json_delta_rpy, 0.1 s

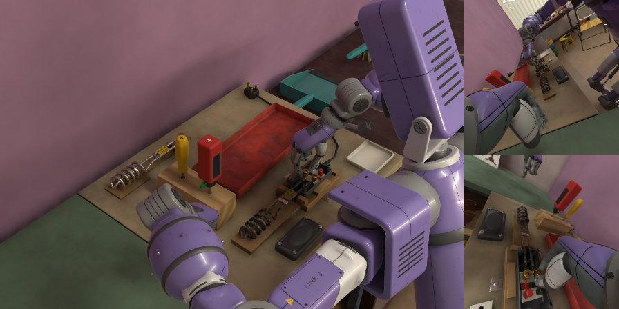R 434 -50 903, 0 0 -100, 40 91 0, 2, tips 15 36 124, 15 63 125, 6 44 74, -10 40 66. L 329 359 982, 0 0 -100, -36 93 0, 0, tips 21 -44 80, 17 -46 124, 6 -44 75, -10 -40 66. Base. Camera -335 856 1926, 58 -50 -64, -64 -77 2

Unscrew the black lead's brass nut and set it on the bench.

{"right": {"rotation": {"roll": -0.1, "pitch": 0.0, "yaw": 10.2}, "grip": 0.00, "thumb": {"thumb_x": 0.5, "thumb_y": 2.3, "thumb_z": -1.1}, "index": {"index_x": 0.4, "index_y": -2.0, "index_z": -0.7}}}
